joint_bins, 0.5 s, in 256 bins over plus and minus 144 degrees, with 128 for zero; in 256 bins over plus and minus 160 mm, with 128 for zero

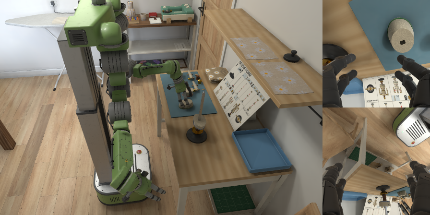R joints 89 -5 82 13 147 143 -91, 178 -568 121, 36 37 -86, -64 76 6, 126, tips 18 -74 147, 18 74 147, -18 74 147, -18 -74 147. L joints -30 -24 56 80 30 -104 -50, 482 -16 122, 40 -16 -90, 38 93 0, 80, tips 18 48 146, 18 -48 146, -18 -48 147, -18 48 147. Torso joints 763. Base. Camera 154 -1090 1049, 11 74 -67, 99 -14 1

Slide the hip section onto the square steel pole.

128 128 128 128 128 128 128 255 128 128 128 128 128 128 128 128 128 128 128 128 127 122 127 130 116 130 152 161 128 128 128 128 128 128 128 128 128 128 128 128 128 128 128 128
